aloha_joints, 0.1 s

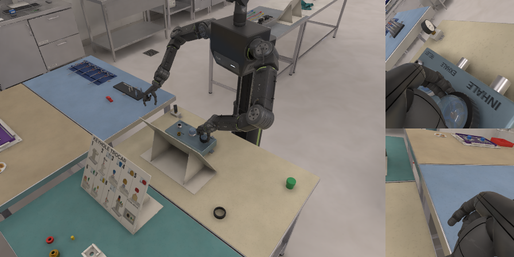R joints -2 70 -38 109 7 -30 106, 440 -330 160, 22 41 -89, 88 -47 0, 32, tips 13 8 104, 13 70 105, 5 37 62, -8 34 55, -18 33 50. L joints 49 39 -107 103 58 -25 -22, 302 45 74, 1 -1 -100, 4 100 -1, 52, tips 11 -3 104, 19 -67 105, 5 -68 105, -9 -35 47, -18 -36 43. Torso joints 924. Base. Camera 1054 987 1154, -44 -62 -64, -81 59 -2
[0.860, 0.678, -1.866, 1.796, 1.005, -0.433, -0.376, 0.64, 0.011, -0.003, 0.104, 0.019, -0.067, 0.105, 0.005, -0.068, 0.105, -0.009, -0.035, 0.047, -0.018, -0.036, 0.043, -0.034, 1.218, -0.663, 1.905, 0.130, -0.532, 1.858, 0.40, 0.013, 0.008, 0.104, 0.013, 0.070, 0.105, 0.005, 0.037, 0.062, -0.008, 0.034, 0.055, -0.018, 0.033, 0.050, 0.924, 0.000, 0.000, 0.000]

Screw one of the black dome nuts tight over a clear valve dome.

[1.040, 0.556, -2.027, 1.660, 1.693, -0.537, -1.217, 0.46, 0.015, -0.026, 0.102, 0.019, -0.058, 0.104, 0.005, -0.060, 0.103, -0.009, -0.035, 0.047, -0.018, -0.035, 0.043, -0.037, 1.220, -0.661, 1.910, 0.127, -0.533, 1.861, 0.40, 0.013, 0.008, 0.104, 0.013, 0.071, 0.105, 0.005, 0.037, 0.062, -0.008, 0.034, 0.055, -0.018, 0.033, 0.049, 0.923, 0.000, 0.000, 0.000]
